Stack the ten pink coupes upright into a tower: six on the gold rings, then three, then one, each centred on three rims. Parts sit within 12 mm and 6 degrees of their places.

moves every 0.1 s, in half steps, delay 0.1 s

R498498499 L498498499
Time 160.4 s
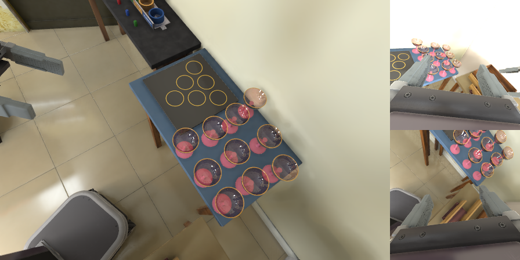C567 R469601227534579551592461499094e436487198 L446577297596524487493477403094e366501283

R503496504501502498500 L495504502499498502500
R511494510504504497494 L490512507498496504500
R524488524506510496500e509500513 L482524516497492507500
R538480537510516493495e510498522 L470540526492486512500
R547470551513520491500e498498528 L459556532490482517500
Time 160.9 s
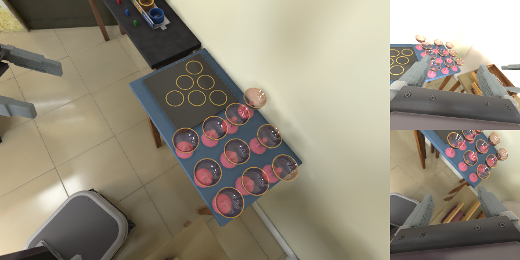C567 R475598232540576552590458491083e437487201 L442582300595529493501473404094e366502285

R552462564518524489494e497498536 L449566534488478521500
R547456570521526488500e498496539 L444566531488478521500e496506509
R540454571523526489495 L441568528488478521500
R532454570525526489500 L437566521485478522500
R523452570526526492494 L435564516485476522500
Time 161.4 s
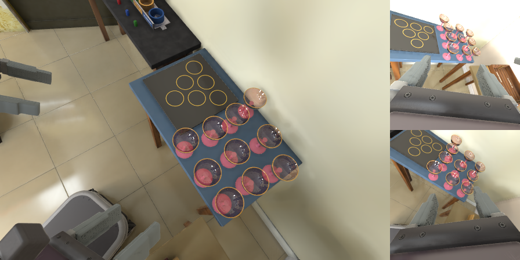C567 R487587251559561553580455461072e435486211 L427601308588548507526464410094e364506290

R510452569528526493500 L433562511485478522500
R500454566529526494495 L430560507485478522500
R489458561529524498500 L431558501485478522500
R478460556529524500494 L431556497484478521500
R468464549528524502500 L430554489484480521500
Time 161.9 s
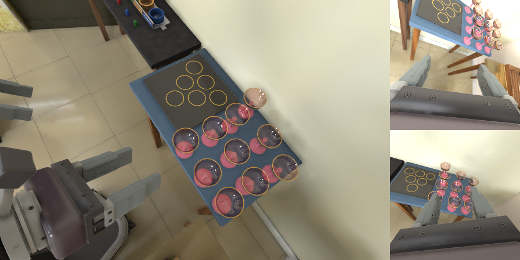C567 R485575271575544550565469430055e427486219 L406619310572567515554459426094e361511295

R461470541528524506495 L430552485484480521500
R451476535527524508500 L428550480482480520500
R442480526524524509495 L430546474482480520500
R440488516521522512500 L436538472483482518500
R441494508518520513500 L443532471483484517500
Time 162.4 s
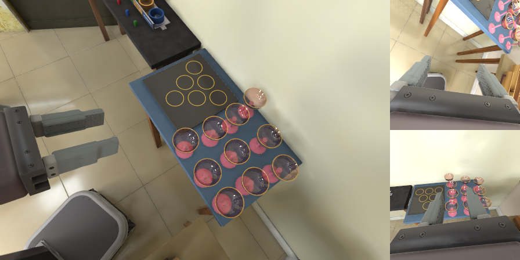C567 R470570279581540542548493413045e418485223 L387632303556581514573459445094e357515299

R453498502513516510500 L458524476487488514500
R470500499507510508500 L473514483491492509500
R485500500505506504500 L487506490
R495500497
hold
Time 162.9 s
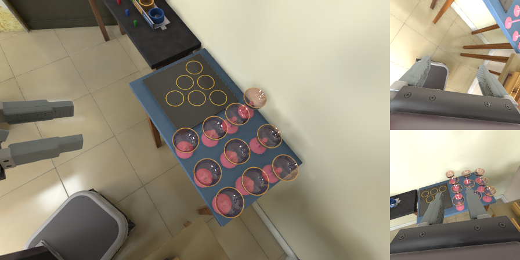C567 R464570279582542538542500409045e415485224 L382635300551585512578460451094e355517300

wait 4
R501498498 L499498497
hold
hold
R499498497
B503503497
B510509489
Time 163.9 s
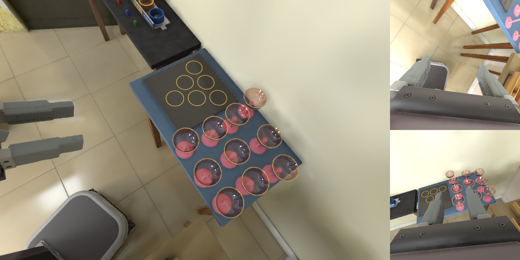C567 R464569279582542538542500409045e415484225 L382635300551585512577461450094e355516301

B520517478
B530525467
B538532459
B544536454
L501500504499500502500 B547538450
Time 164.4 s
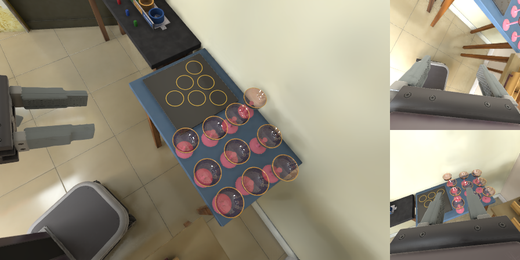C567 R469569287586542529532500405045e415484241 L391635317552585507571461442094e366517324

B547538449
B545536452
B541533457
B534528463
B525521472
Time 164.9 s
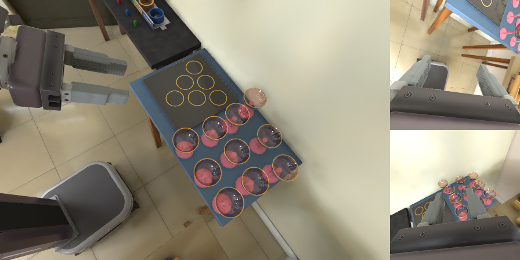C567 R481570300590542512514500401045e418484262 L409635344552586497560461430094e385516353

B515513483
hold
hold
hold
hold
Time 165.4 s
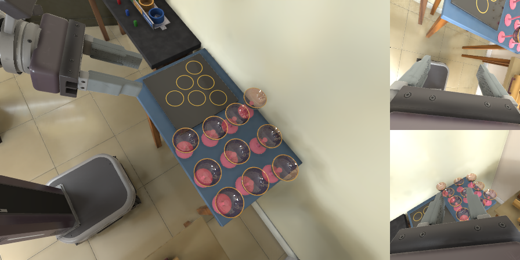C567 R483569301590542509510500400045e419484266 L413635348552585495557461427094e388516357

hold
hold
hold
hold
hold
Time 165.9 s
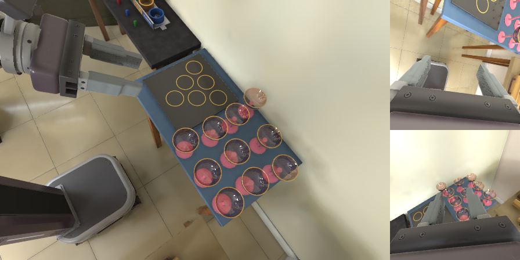C567 R484570302590542509510500400045e419484266 L414635349552586495557461428094e388516357

hold
hold
R500504500 L500504500
R500510500e500512500 L500510500e500510500
R500516498e498518498 L500516500e498518500
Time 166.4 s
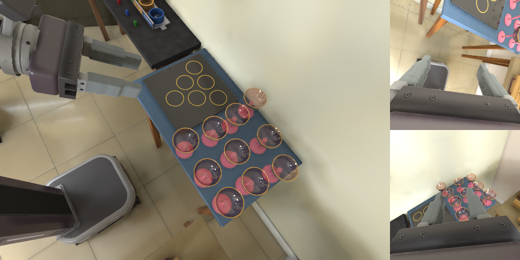C567 R484570301590542509510500400045e419486266 L414636349552586495557461428094e388517357

R498522498e498524498 L498522498e498524500
R498528498e498530498 L498528498e500530500
R498536498e500538500 L500536498e500538500
R500542498e502542504 L500542498e502544500
R500548498e503544508 L500548500e502548502
